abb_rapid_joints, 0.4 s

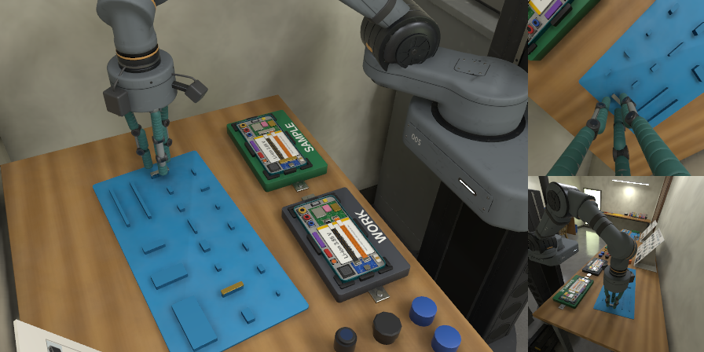R joints 54 -43 40 81 -19 70 -34, 570 -206 33, -1 1 -100, -7 100 1, 23. Torso joints 624. Base. Camera 698 519 648, -31 -67 -67, -91 42 0
MoveAbsJ [54.3,-43.5,39.9,81.4,-18.7,69.7,-34.3], vmax, fine, tool0;
g_MoveTo 23.0;
Set_torso [624.5];
Set_base [0.0,0.0,0.0];

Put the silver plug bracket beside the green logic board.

MoveAbsJ [54.5,-44.0,40.7,82.1,-18.3,67.4,-33.6], vmax, fine, tool0;
Set_base [0.1,0.0,0.0];
